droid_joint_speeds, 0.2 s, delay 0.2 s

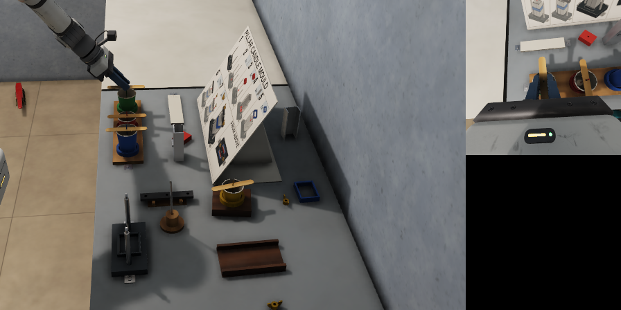R joints -67 49 92 -65 39 -63, 431 554 902, 64 4 -77, 6 -100 0, 15. Torso joints 535. Base. Camera 580 -945 1821, 10 78 -62, 99 -8 6

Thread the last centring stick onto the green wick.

[-0.01, 0.04, 0.00, -0.04, -0.01, 0.06, 1.00, 0.000, 0.000, 0.000, 0.00]
